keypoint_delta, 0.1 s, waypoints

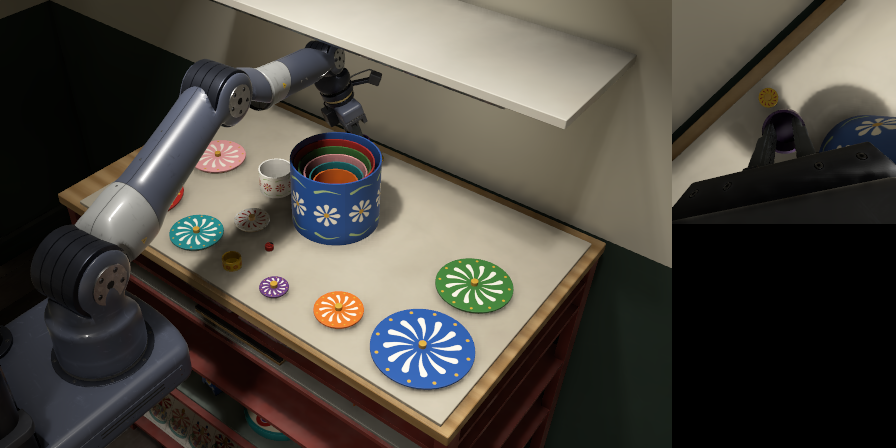R 48 950 1434, 32 94 8, 43 -7 -90, 25. Base. Camera 1038, 0 64 77, 100 0 0

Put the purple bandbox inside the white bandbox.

R413481482482502513507500518 B500500500
